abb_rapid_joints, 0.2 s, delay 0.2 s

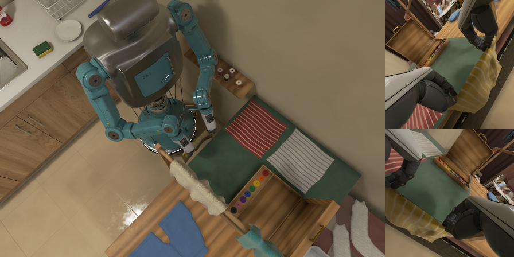R joints 26 16 -43 107 4 -89 46, 447 -93 885, -9 0 -100, 100 -2 -9, 0, tips 11 47 121, 21 50 124, 5 56 125. L joints 25 14 -45 107 7 -86 37, 435 63 883, -9 2 -100, -98 19 9, 0, tips 16 -43 122, 22 -56 124, 4 -54 124. Torso joints 381. Base. Camera 807 -276 2226, -30 19 -94, 66 75 -6
T_ROB_R: MoveAbsJ [25.8,15.8,-43.5,107.3,3.7,-89.1,46.4], vmax, fine, tool0;
T_ROB_R: g_MoveTo 0.0;
T_ROB_R: Set_thumb [10.5,47.0,121.1];
T_ROB_R: Set_index [20.8,50.3,123.9];
T_ROB_R: Set_middle [5.4,56.5,125.4];
T_ROB_L: MoveAbsJ [25.5,14.0,-44.8,107.1,6.5,-86.0,36.5], vmax, fine, tool0;
T_ROB_L: g_MoveTo 0.0;
T_ROB_L: Set_thumb [15.7,-42.9,122.1];
T_ROB_L: Set_index [21.5,-55.8,124.3];
T_ROB_L: Set_middle [4.1,-54.1,123.6];
Set_torso [381.0];
Set_base [0.0,0.0,0.0];

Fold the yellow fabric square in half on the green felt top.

T_ROB_R: MoveAbsJ [25.7,15.8,-43.5,107.0,3.6,-88.7,46.5], vmax, fine, tool0;
T_ROB_R: Set_thumb [19.5,72.6,107.1];
T_ROB_R: Set_index [19.7,31.9,113.9];
T_ROB_R: Set_middle [5.2,43.5,119.0];
T_ROB_L: MoveAbsJ [25.4,14.0,-44.7,106.8,6.4,-85.5,36.5], vmax, fine, tool0;
T_ROB_L: Set_thumb [17.0,-51.1,118.9];
T_ROB_L: Set_index [20.7,-48.1,121.4];
T_ROB_L: Set_middle [4.3,-53.1,123.6];
